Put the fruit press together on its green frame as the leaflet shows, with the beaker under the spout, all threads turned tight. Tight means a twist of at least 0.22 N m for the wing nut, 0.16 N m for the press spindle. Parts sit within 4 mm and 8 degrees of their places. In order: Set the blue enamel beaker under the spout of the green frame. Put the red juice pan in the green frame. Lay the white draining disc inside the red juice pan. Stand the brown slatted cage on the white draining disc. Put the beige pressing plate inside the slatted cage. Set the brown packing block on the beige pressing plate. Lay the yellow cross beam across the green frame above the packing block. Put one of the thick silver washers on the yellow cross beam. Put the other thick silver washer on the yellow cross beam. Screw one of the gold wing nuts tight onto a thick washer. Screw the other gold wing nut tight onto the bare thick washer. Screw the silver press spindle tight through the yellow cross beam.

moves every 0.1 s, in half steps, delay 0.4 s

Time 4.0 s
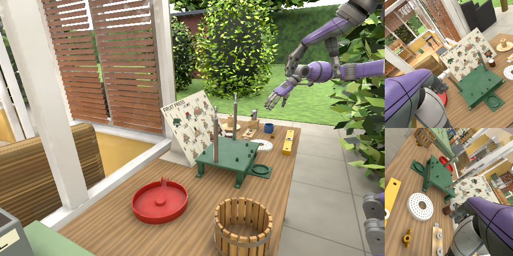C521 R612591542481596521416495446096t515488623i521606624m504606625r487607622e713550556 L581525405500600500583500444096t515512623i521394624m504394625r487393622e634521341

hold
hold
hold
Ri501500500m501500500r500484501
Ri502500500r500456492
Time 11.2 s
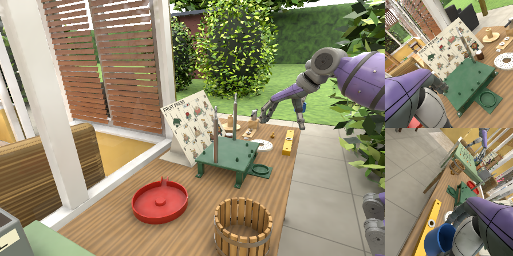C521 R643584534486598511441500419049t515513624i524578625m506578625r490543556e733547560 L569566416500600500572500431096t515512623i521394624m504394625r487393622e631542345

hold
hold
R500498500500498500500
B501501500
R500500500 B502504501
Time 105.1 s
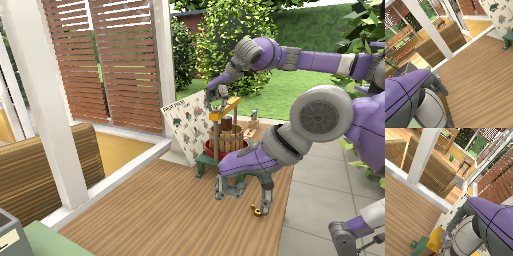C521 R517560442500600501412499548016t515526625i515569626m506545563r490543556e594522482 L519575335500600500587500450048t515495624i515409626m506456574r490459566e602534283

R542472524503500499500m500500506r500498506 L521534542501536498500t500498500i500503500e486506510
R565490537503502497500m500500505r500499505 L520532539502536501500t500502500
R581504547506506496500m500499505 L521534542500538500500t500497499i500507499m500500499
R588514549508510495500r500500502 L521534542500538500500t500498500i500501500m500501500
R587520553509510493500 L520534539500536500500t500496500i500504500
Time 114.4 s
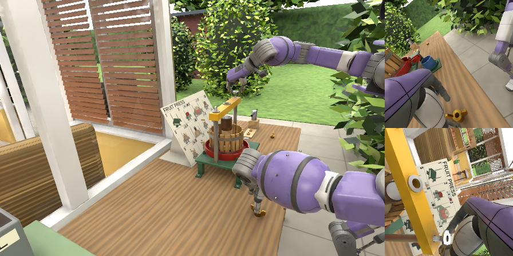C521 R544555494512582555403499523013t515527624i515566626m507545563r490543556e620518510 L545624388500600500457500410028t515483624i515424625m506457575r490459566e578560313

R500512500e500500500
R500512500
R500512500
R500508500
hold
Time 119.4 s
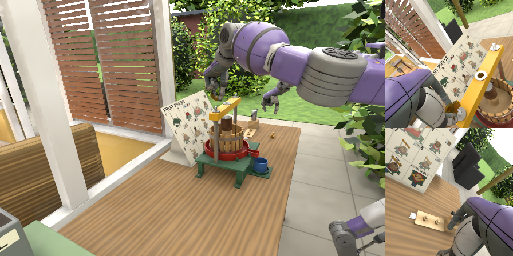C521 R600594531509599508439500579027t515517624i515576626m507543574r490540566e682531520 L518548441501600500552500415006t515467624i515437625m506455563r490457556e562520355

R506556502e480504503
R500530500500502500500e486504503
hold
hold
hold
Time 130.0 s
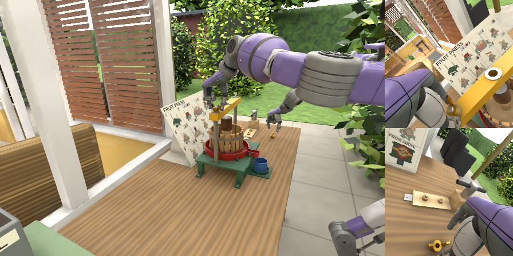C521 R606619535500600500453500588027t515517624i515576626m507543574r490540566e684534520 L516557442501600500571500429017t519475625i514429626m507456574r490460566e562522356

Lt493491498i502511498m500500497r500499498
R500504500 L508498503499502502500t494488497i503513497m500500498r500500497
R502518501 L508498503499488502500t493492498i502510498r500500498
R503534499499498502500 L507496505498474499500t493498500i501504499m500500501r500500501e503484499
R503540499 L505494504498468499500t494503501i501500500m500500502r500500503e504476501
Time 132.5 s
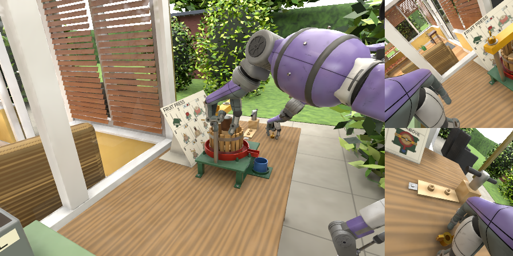C521 R607631535499600500453500588027t515517624i515576626m507543574r490540566e678536521 L516557381499600501584501446017t515476624i515431625m507456574r490460566e576525306

L497524392498488499500
L497522399500490500500
Ri500500499 L498522406500492500500
L498518423
L499512444
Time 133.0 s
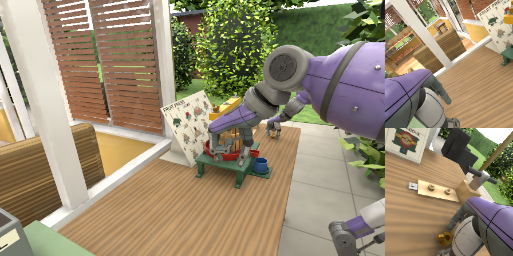C521 R607631535500600500452500588027t515517624i515576626m507543574r490540566e677535521 L516564352500600500589500455017t515476624i515431625m507456574r490460566e591529290

L500506472
hold
Ri500500501
hold
hold
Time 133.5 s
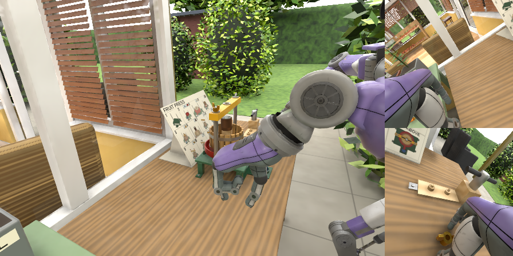C521 R607631535499600500453500588027t515517624i515576625m507543574r490540566e677535521 L515569329500600500592500460017t515476624i515431625m507456574r490460566e601530283

hold
L499500502
hold
Ri500500499
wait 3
Rt500505500i500496501
hold
Rt500505500i500496500
Rt500504500i500494500
Rt500504500i500494500
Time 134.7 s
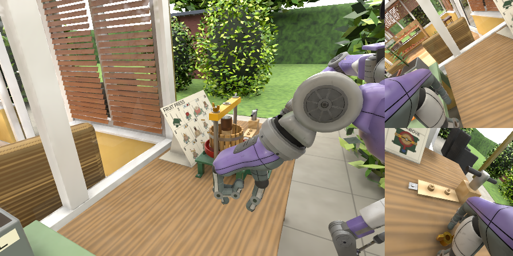C521 R607631535500600500453500588027t515517624i515576625m507543574r490540566e677535521 L515569328500600500592500460017t515476624i515431625m507456574r490460566e602530283

Rt500504500i500495500
Rt500504500i500493500
Rt500504500i500494500
Rt500505500i501494500
Rt500505500i501493500
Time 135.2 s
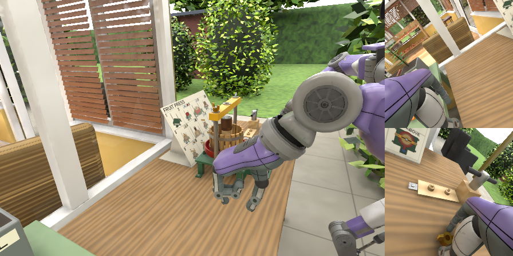C521 R607631535499600500452500588017t515524624i515569626m507543574r490540566e677535521 L515569328500600500592500460017t515476624i515431625m507456574r490460566e602530283

Rt499500500i500497500
Rt500506498i501491497m500500499r500500499
Rt501513496i502486495m500500497r500500497
Rt502519494i503483493
R498492499m500500497r500500497
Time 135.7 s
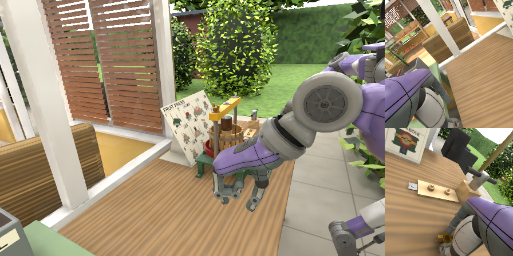C521 R607631535499600500453500588008t515529625i516563626m507543574r490540566e677535521 L515569328500600500592500460017t515476624i515431625m507456574r490460566e602530283

R498478499t502519494i503483494m500500497r500500497
R500458500500498500500m500500497
R500440500500494500500m500500497r500500497
R498430499500484500500 L500500500
R496426499500472500500t503518495m500500497r500501497
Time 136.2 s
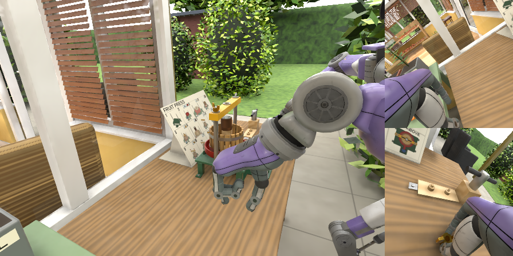C521 R606630535499600500452500588007t515530624i516560625m507543571r490540562e678535521 L515569328500600500592500460017t515476624i515431625m507456574r490460566e602530283

R494426498500464500500
R491426497500462500500m500500497r500501498
R489428496500464500500e531496486
R487432495500464500500e528498487
R483436494500462500500t503518494m500501498r500502499
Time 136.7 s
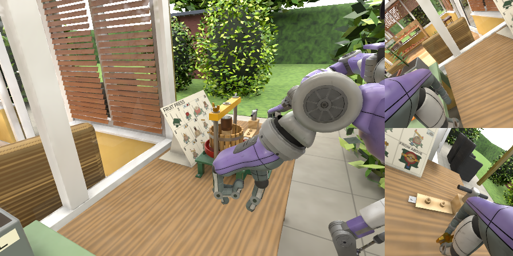C521 R606612534499600500439500579006t515530624i516560626m507544566r490541558e691532517 L515569328500600500592500460017t515476624i515431625m507456574r490460566e602530283

R481442493500462500500
R476440491500462500500
R470442489500462500500
R466446488500462500500
R465450485500462500500
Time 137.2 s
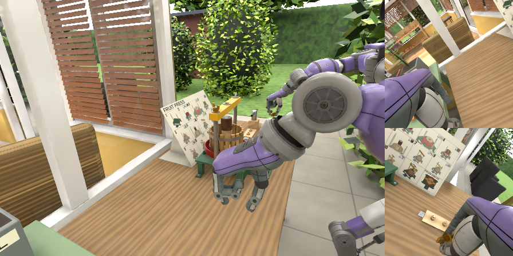C521 R603595533500600500418500557006t515531624i516560626m507544564r490542556e697531515 L515569328500600500592500460017t515476624i515431625m507456574r490460566e602531283

R464448482500462500500
R464450482500464500500
R464452482500464500500
R462450482500462500500
R460452481500462500500
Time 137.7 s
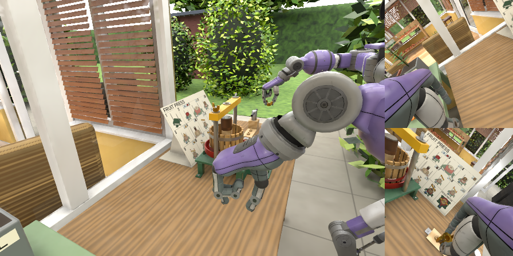C521 R595580530500600500403500524007t515531624i516560626m507545563r490543556e693530517 L515569328500600500592500460017t515476624i515431625m507456574r490460566e602531283

R459452479500462500500
R460454477500464500500
R460454477500464500500t504517494
R458458476500462500500
R456460473502462501500e432488505
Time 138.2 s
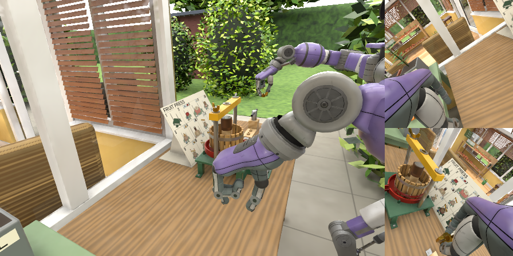C521 R584566525500600500401500489007t515531624i516560626m507545562r490543556e680530521 L515569328500600500592500460017t515476624i515431625m507456574r490460566e602531283

R455464471502462501500e430482500 Le498496499
R454470468500464500500
R451476465500464500500
R450480462500464500500
R447486457500464500500
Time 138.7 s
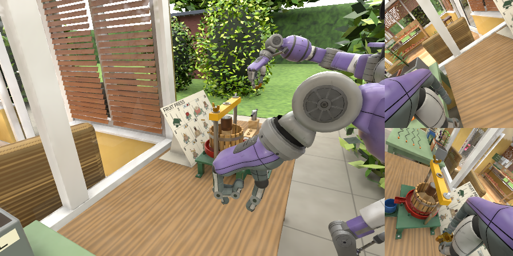C521 R573554518500600500411500455007t517531624i516560626m507545562r490543556e663528523 L515569328500600500592500460017t515476624i515431625m507456574r490460566e602530283

R445496452500464500500
R444504450502466501500
R444508450502468501500e424490468 Le501500498
R449514454500476500500t501517495e434492470
R461518467500488500500
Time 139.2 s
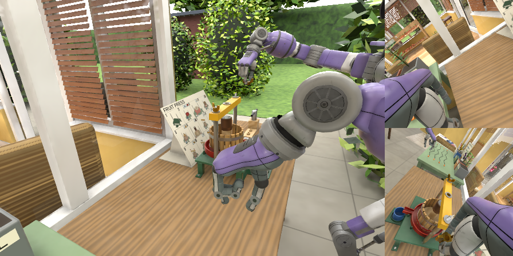C521 R559547508500600500432500426007t517531624i516560626m507545562r490543556e641524520 L515569328500600500592500460017t515476624i515431625m507456574r490460566e602530283

R478516479
R491508490
R498502499
hold
hold
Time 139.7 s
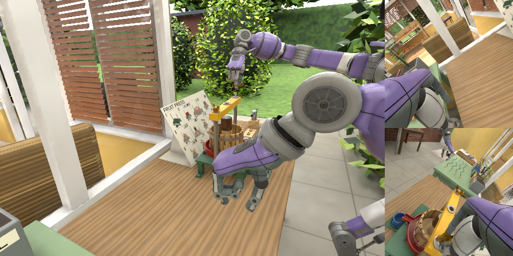C521 R546550496500600500452500412007t517530624i516560626m507545562r490543556e623523512 L515569328500600500592500460017t515476624i515431625m507456574r490460566e602530283

R500506500498500499500
R499512502
R499514502498500499500
R500510500
R500510500
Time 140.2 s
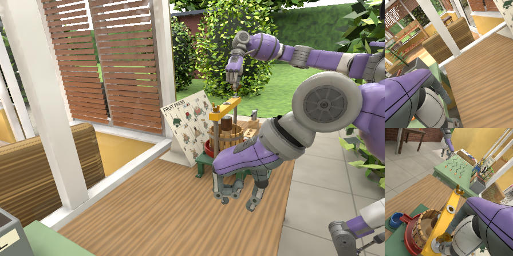C521 R544552494500600500452500412007t516530624i516560626m507545562r490543556e622523512 L515569328500600500592500460017t515476624i515431625m507456574r490460566e602530283

R500512500
R500512500
R500512500
hold
hold
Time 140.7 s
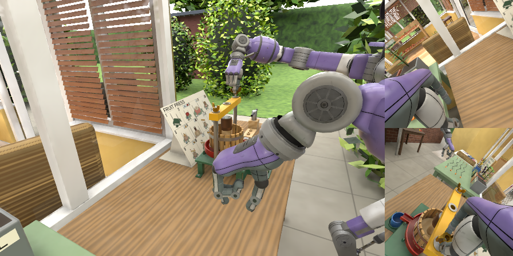C521 R544555494500600499453499412007t516531624i516560626m507545562r490543556e623525512 L515569328500600500592500460017t515476624i515431625m507456574r490460566e602530283

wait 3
R499500502502500501500t500509498i501491497
R499498504t501500500i500499500
R493498506502500501500t500499500i500501500
R487498512t500498500i500501500
R487498525500504500500t499498500i500501500
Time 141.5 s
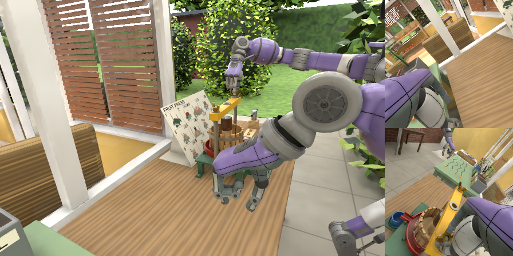C521 R544557494500600499453499412007t516531624i516561626m507545562r490543556e623526512 L515569328500600500592500460017t515476624i515431625m507456574r490460566e602530283

R493498536500508500500t500497500i500501499
R512498543500508500500t499492500i499508499m500499504r500498504
R529498543500510500500t499487500i500514498m500498507r500497506
R544500531502510501500t499486500i500516498m499499509r500497507
R552500510502510501500t499492500i500511498r500499506e565498532
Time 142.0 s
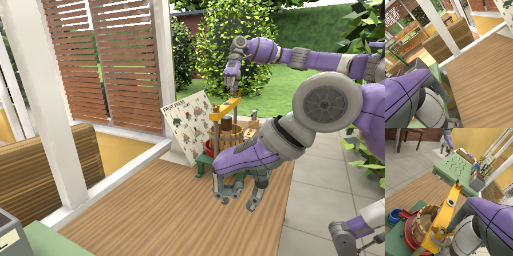C521 R542556499500600500450500413013t517528624i516566627m507545562r490543556e621525511 L515569328500600500592500460017t515476624i515431625m507456574r490460566e602530283

R548500486500510500500m500501504r500500504
R539500463498508499500i503501500
R517500449498506499500i503502501m500500502r500500501
R494500447498506499500r500500501
R472500460498506499500i502502501
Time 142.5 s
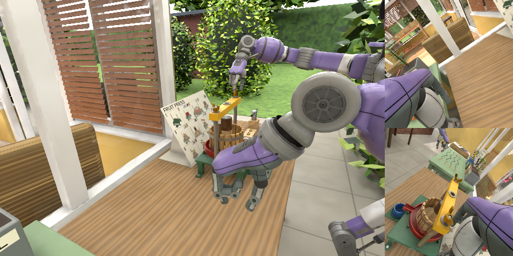C521 R551556506499600501442500418035t515513624i513584624m506543572r490540564e631526516 L515569328500600500592500460017t515476624i515431625m507456574r490460566e602530283

R456502480500508500500
R456502505500508500500i500500501
R465502526500510500500
R484500539500510500500i499499500
R503500544500510500500i498499500
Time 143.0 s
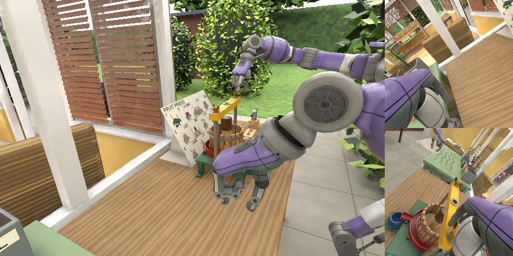C521 R551556496500600500436500423035t515513624i516583625m506543574r490540566e636526518 L515569328500600500592500460017t515476624i515431625m507456574r490460566e602530283

R524500539500510500500i498498500
R540500525500510500500i498496500
R547502505502510501500
R547502483500510500500i500493500e555498518
R533500463500508500500
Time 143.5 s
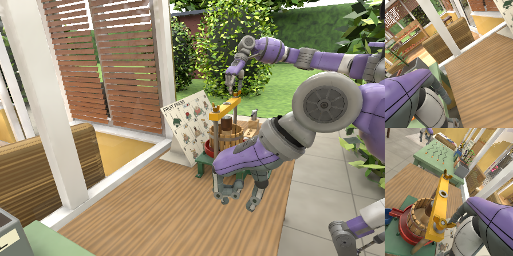C521 R546556503500600500430500429036t515513624i516585626m506543574r490540566e631526516 L515569328500600500592500460017t515476624i515431625m507456574r490460566e602530283

R516500450500508500500i502493500
R493502450499508497500
R473502458499508497500i502498500
R459500479500508500500i501502500
R453500500500508500500i501504500
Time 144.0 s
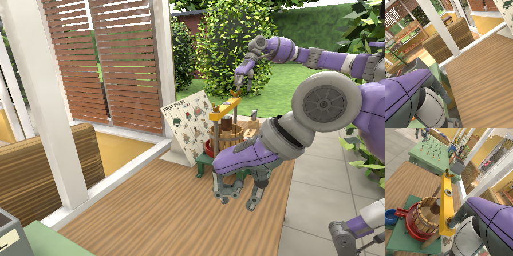C521 R556556501499600500423500436034t515513624i513581625m506543574r490540566e643527521 L515569328500600500592500460017t515476624i515431625m507456574r490460566e602530283

R464500523500508500500i500505500
R480502537500510500500i499505500
R503502544499510502500i499505500
R523500541502510501500
R540500525502510501500i499500500e546496515
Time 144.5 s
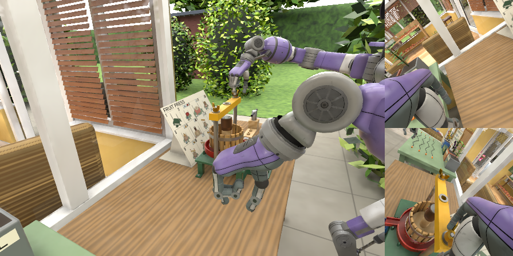C521 R547557495500600500418500443031t515513624i516576625m506543574r490540566e637526519 L515569328500600500592500460017t515476624i515431625m507456574r490460566e602530283

R547500505500510500500e557496514
R545500482500510500500i499496500
R535500464500508500500i500494500
R513500452498508499500i501494500
R493502449498508499500i502494500
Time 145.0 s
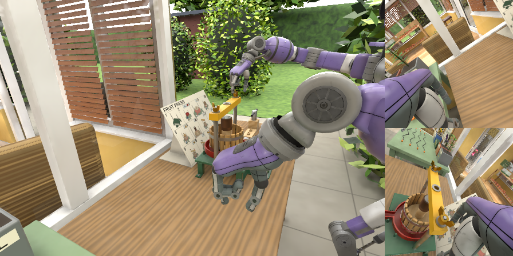C521 R552557504500600500413500450036t515513624i515585625m506543574r490540566e641526520 L515569328500600500592500460017t515476624i515431625m507456574r490460566e602530283

R473502456501508498500
R458502474501508498500i502499500
R455500501500508500500i501503500
R460502522500508500500
R478500537500508500500i500505500
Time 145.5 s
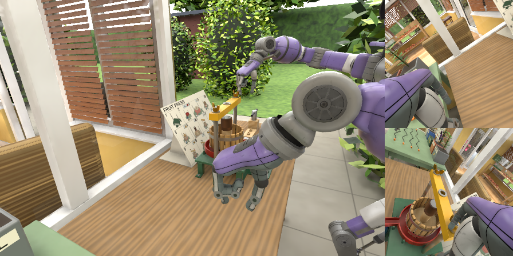C521 R556557494500600500409500459031t515513624i515576625m506543574r490540566e648526522 L515569328500600500592500460017t515476624i515431625m507456574r490460566e602530283

R499500544499510502500
R522500540499510502500i498504501
R537502528500510500500
R545502504500510500500
R546500485500510500500i499496500
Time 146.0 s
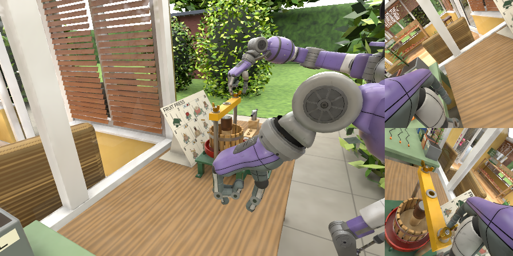C521 R547557498500600500406500466033t515513624i517579625m506543574r490540566e639526520 L515569328500600500592500460017t515476624i515431625m507456574r490460566e602530283

R532500465500510500500i500494500
R515500452501508498500i501493500e508492503
R493500450501508498500i502494500e482490498
R474500454500508500500i503494500e463492495
R460502470500508500500e457496491
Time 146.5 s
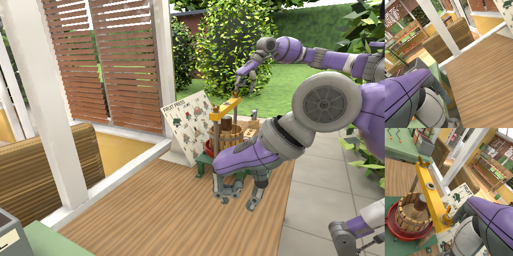C521 R557557500499600500403499476036t515513624i513585626m506543574r490540566e650527522 L515569328500600500592500460017t515476624i515431625m507456574r490460566e602530283

R451500495500508500500e455494490
R461502513498508499500i500503500e469494493
R477502523500508500500i500504500
R490500522i499505500
R498500516i499505500
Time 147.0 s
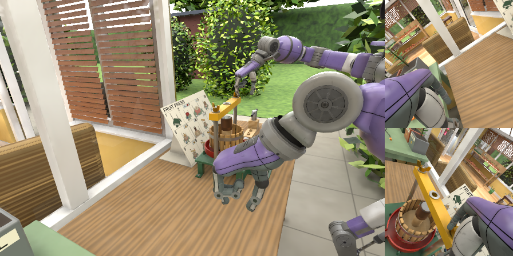C521 R552557490500600500401500485031t515513624i516575625m506543574r490540566e645525521 L515569328500600500592500460017t515476624i515431625m507456574r490460566e602530283

R500500511i499505500
R500500506
hold
Ri498502500
R499500502t500503500i498499500
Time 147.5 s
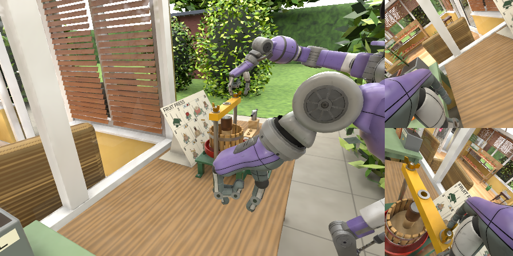C521 R548557495500600500401500488033t515513624i516580625m506543574r490540566e641525520 L515569328500600500592500460017t515476624i515431625m507456574r490460566e602530283

R494500500t500509500i499492500
R490500498t500511500i499488500
R488500498t500504499i500495499
R488500498t502519495i502480495m500500498r500500498
R492500499t504534488i505466488m500500497r500500497
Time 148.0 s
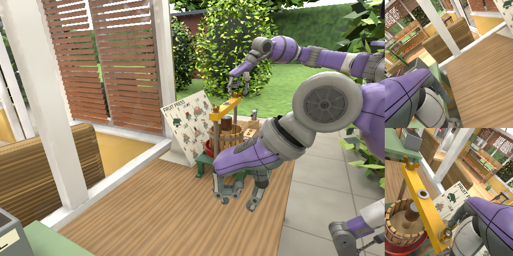C521 R547557495500600500401500489032t515515625i515580626m506543574r490540566e641525520 L515569328500600500592500460017t515476624i515431625m507456574r490460566e602530283

Rt504537485i505465485m500500497r500500497
Rt505531486i504471486m500500497r500500497
Rt504524490i501477489m500500497r500500497
Rt504517493i501483493m500500497r500500497
Rt503509497i501491497m500500497r500500497
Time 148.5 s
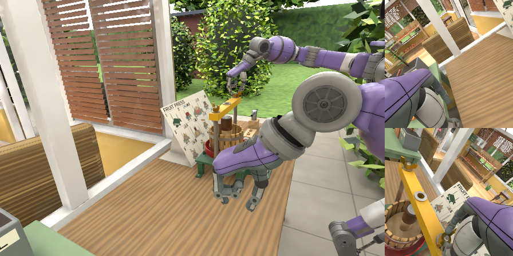C521 R544557495500600500401500489004t515533622i519561623m506543572r490540564e638524519 L515569328500600500592500460017t515476624i515431625m507456574r490460566e602530283

Rt503502499i501497499m500500497r500501497
R502508501500504500500t502499501i500501501m500500497r500501497
R502508501500522500500t502496501i500504501m500500497
R502508501499544497500t502494502i499506502m500501498r500501499
R500508500499564497500t502493502i499507502m500501500r500501501
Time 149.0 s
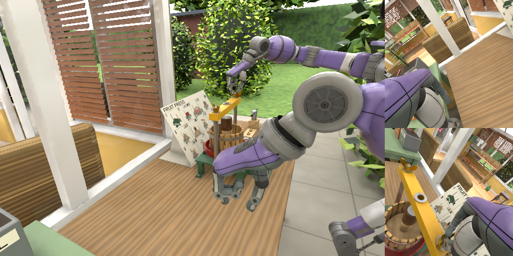C521 R544556494499600500401499489000t513538621i516558623m506543567r490540559e638524519 L515569328500600500592500460017t515476624i515431625m507456574r490460566e602530283

R500508500501580498500t502492503m500500502r500500502
R502508501501586498500t503495502i499502501m500500504r500500503e461484484
R503508499500586500500t503491503i499503501m500500504r500499503e454484479
R503510499500586500500m500500504r500499503e443484470
R502510501501586498500i498504500r500499503e440490467
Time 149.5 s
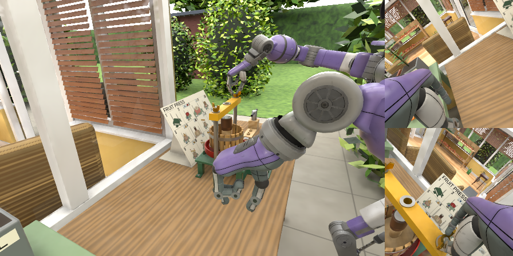C521 R544556494500600500403500525001t512537621i517562624m506544564r490542557e637523519 L515569328500600500592500460017t515476624i515431625m507456574r490460566e602530283

R504510501501574498500t506490503m500500502e444492467
R504508499501556498500m500500502r500500502e457492472
R506508500501534498500i498504501e473496481
hold
Rm500500501r500500501
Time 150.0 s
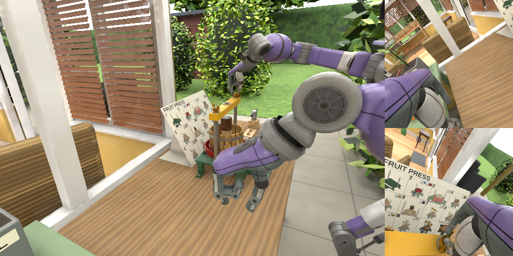C521 R544556494499600500453500588002t507537621i517563624m506544570r490541562e621519510 L515569328500600500592500460017t515476624i515431625m507456574r490460566e602530283

hold
R507508498501502496500
R507508498501488496500t509490503i497505501m500500501r500500501
R507506498501474498500t509489503i497506501m500500502
R506504500501468498500t509488503i498507501r500500502
R504496499501468498500t509487503i498507501
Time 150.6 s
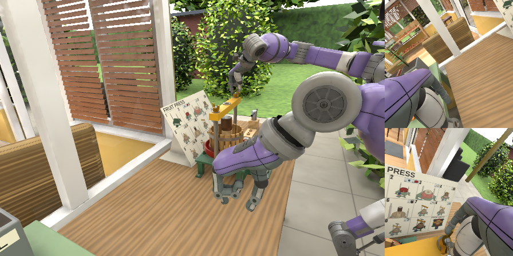C521 R544556494499600500465500594002t505536621i518562624m506544572r490541564e618518508 L515569328500600500592500460017t515476624i515431625m507456574r490460566e602531283

R504476499501480498500t509486503i497508501
R504456501t508491502i497506501
R508458514500500500500t507495501
R517474530500498500500t501500500i499500500
R528502551500492500500t498503499i501498499e550508527
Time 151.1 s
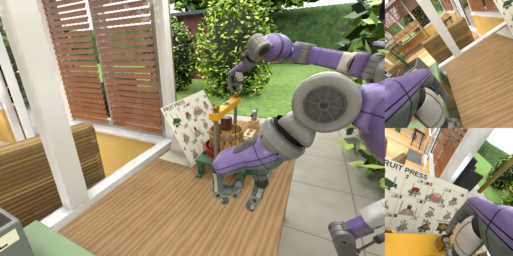C521 R544556494500600500444500583011t510529623i517566625m506544574r490541566e623519512 L515569328500600500592500460017t515476624i515431625m507456574r490460566e602531283

R539528568500486500500t497504499e571516534
R546546579500480500500t498503500 Le500496500
R547550581500476500500i500499500
R548554584500476500500t499501500
R548558584500476500500
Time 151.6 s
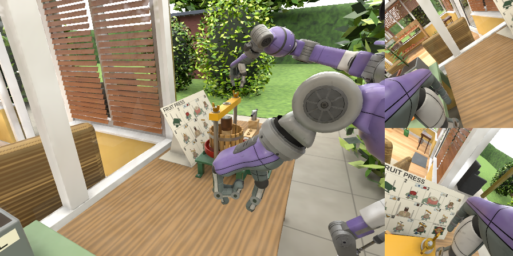C521 R548549501500600500440500580021t517521625i514571626m506544574r490541566e629518514 L515569328500600500592500460017t515476624i515431625m507456574r490460566e602530283

R546552583500474500500
R548552584500474500500
R549552582499474502500
R548552584499474502500
R546552583500476500500
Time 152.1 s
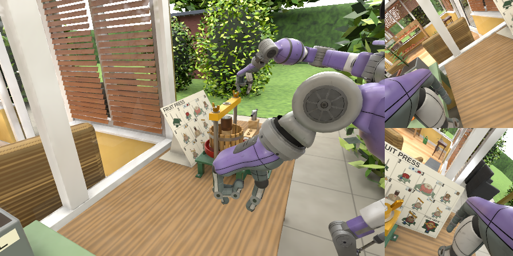C521 R561563523500600500424500565017t515524624i515569625m506544574r490541566e653525522 L515569328500600500592500460017t515476624i515431625m507456574r490460566e602530283

R547552581500476500500
R546554583502474501500
R547554581502476501500
R546554579500478500500
R542552573500480500500
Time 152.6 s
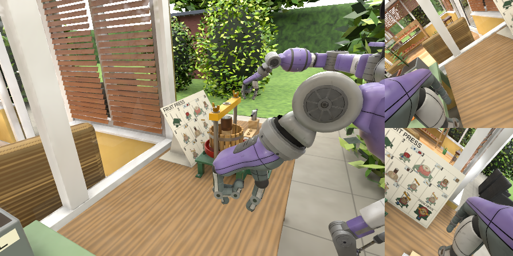C521 R574577546500600500411500545017t515524624i515569625m506544574r490541566e670530523 L515569328500600500592500460017t515476624i515431625m507456574r490460566e602530283

R532542559502488501500
R523528541503494499500
R513514522
hold
hold
